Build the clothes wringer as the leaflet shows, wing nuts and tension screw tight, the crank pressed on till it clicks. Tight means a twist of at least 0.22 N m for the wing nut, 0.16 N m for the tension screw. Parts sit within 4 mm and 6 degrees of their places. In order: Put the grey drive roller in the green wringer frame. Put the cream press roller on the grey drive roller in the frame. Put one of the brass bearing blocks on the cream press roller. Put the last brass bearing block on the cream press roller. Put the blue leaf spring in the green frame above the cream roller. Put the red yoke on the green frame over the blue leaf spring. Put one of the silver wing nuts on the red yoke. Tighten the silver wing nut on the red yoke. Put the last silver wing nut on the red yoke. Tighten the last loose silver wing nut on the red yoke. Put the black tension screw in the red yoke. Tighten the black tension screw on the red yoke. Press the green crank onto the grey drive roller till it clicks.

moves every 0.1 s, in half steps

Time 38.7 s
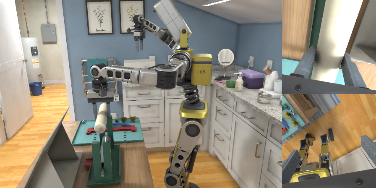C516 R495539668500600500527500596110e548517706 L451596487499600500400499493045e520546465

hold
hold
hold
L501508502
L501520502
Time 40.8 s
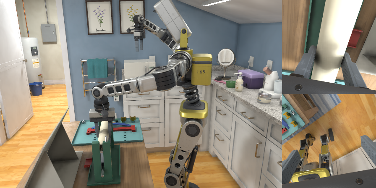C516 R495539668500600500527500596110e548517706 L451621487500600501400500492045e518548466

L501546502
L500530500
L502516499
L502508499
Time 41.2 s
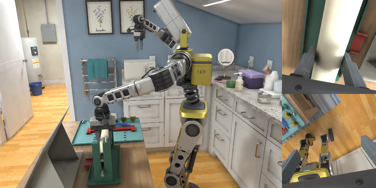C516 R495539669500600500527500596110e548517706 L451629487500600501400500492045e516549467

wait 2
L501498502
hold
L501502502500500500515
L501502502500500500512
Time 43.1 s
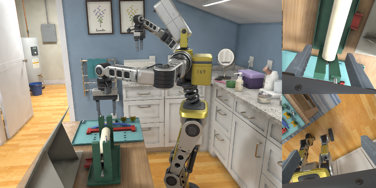C516 R496539669500600500527500596110e548517706 L455597503500600500400500493061e517546466

L526496607
L526496607
L526500607e450486529
L526504607e443482534
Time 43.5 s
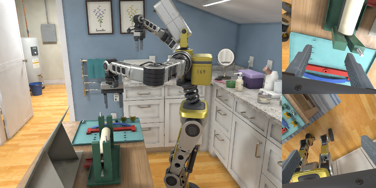C516 R496539669500600500527500596110e548517706 L461597526500600500400500493061e507544471

L526510604e439486542
L525518603e436490549
L524526601500498500500
L524532601
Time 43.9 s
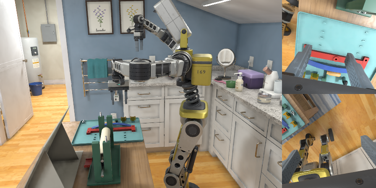C516 R496539669500600500527500596110e548517706 L466601550500600500400500492061e493542483

L525540598
L523546597
L523552592
L521558591
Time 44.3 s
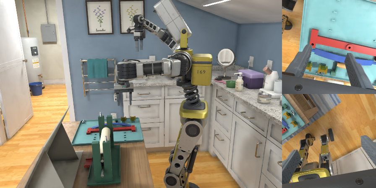C516 R496539669500600500527500596110e548517706 L472611571500600499400500492061e479545500

L522560588e461526590
L522560588
L521560586
L521562586
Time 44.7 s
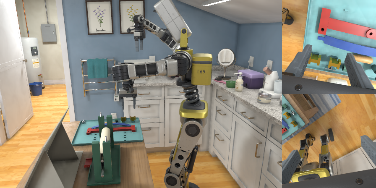C516 R496539669500600500527500596110e548517706 L477624591500600500400500492061e472552521

L521560586
L520554582
L515542561
L508528539
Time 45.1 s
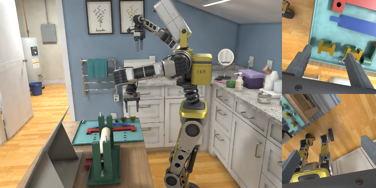C516 R496539669500600500527500596110e548517706 L481636608500600500400500492061e472561540

L503512518
hold
hold
hold
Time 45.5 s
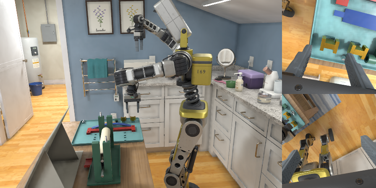C516 R496539669500600500527500596110e548517706 L482638610500600500400500492061e472562542

hold
L499500498
hold
L499500498
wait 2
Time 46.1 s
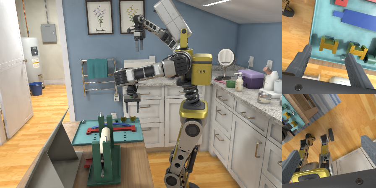C516 R496539669500600500527500596110e548517706 L481638610500600500400500492061e472562542

L501510502500500500496
L501522502500500500491
L501536502
L500544500
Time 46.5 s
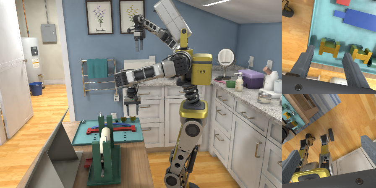C516 R496539669500600500527500596110e548517706 L481644610500600500400500492052e473565542

L500540500
L500528500
L500518503
L501512502
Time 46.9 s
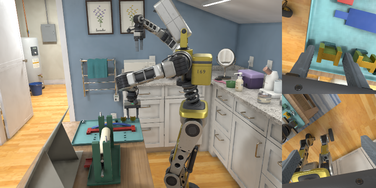C516 R496539669500600500527500596110e548517706 L481649611500600500400500492052e474568544

L500506500
L499502498
hold
L500500500500500500460
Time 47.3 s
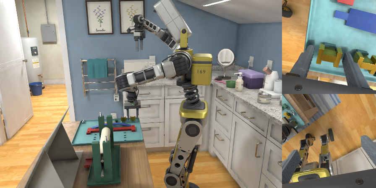C516 R496539669500600500527500596110e548517706 L481650610500600500400500492051e474569544

L500500500500500500460
L500500500500500500463
hold
L500498500
L500490500
L500478500
